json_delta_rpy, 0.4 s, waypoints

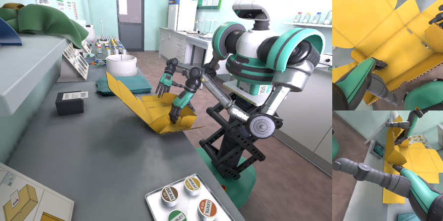R 411 -255 793, 29 -6 -96, 34 94 4, 96, tips 122 1 32, 26 140 101, 5 152 103, -18 144 97, -39 122 87. L 399 24 816, -32 -1 -95, -95 -3 32, 96, tips 15 13 123, 21 -105 125, 4 -105 126, -13 -107 121, -28 -104 102. Base. Camera 733 662 1244, -31 -81 -50, -95 32 7

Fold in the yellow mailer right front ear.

{"right": {"position": {"x": 38.9, "y": 29.8, "z": 11.9}, "rotation": {"roll": -8.3, "pitch": -8.3, "yaw": 12.4}, "thumb": {"thumb_x": -0.3, "thumb_y": 0.2, "thumb_z": -0.2}, "index": {"index_x": 0.2, "index_y": 2.4, "index_z": -3.4}, "middle": {"middle_x": -0.5, "middle_y": 0.6, "middle_z": -1.1}, "ring": {"ring_x": -0.1, "ring_y": 0.1, "ring_z": -0.2}, "little": {"little_x": -0.1, "little_y": 0.9, "little_z": -1.5}}, "left": {"position": {"x": -0.4, "y": 1.3, "z": -9.8}, "rotation": {"roll": -0.3, "pitch": 2.1, "yaw": -0.3}, "grip": 0.99, "thumb": {"thumb_x": 0.1, "thumb_y": -0.2, "thumb_z": 0.3}, "index": {"index_x": 0.0, "index_y": -0.8, "index_z": -0.6}, "middle": {"middle_x": 2.0, "middle_y": -18.9, "middle_z": -4.1}, "ring": {"ring_x": 0.0, "ring_y": 0.2, "ring_z": 0.0}, "little": {"little_x": -0.4, "little_y": -0.1, "little_z": -0.3}}, "base": {"forward": 0.0, "left": 0.5, "turn_left": 0.0}}
